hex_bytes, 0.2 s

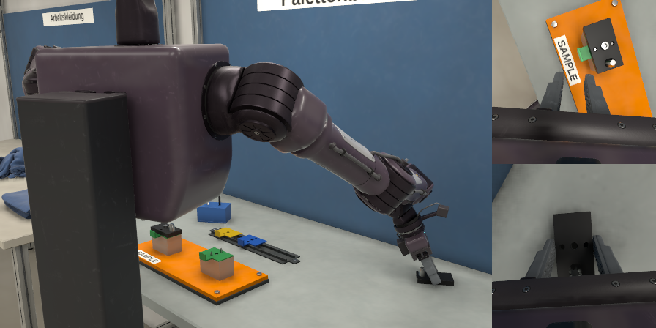R 446 588 1234, 44 89 -10, -21 0 -98, 48. L -264 453 1351, -12 92 36, 95 0 32, 26. Base. Camera 605, -1 23 97, 100 3 0

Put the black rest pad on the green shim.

7FE8037FD800800800A7F9DD72A88389B7FB674C24800800800
